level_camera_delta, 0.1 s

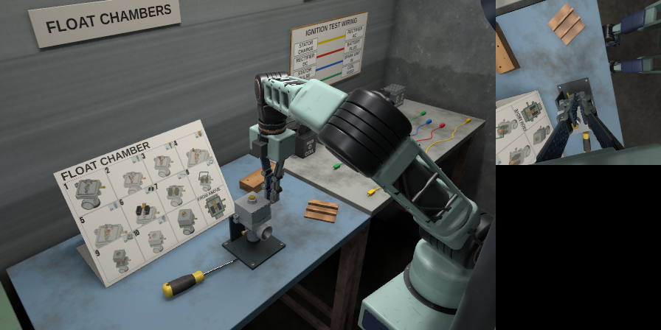R 45 557 779, 0 100 0, 68 0 -74, 7. Base. Camera 719, -1 52 86, 100 3 0

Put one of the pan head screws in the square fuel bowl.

R499501500500500500493
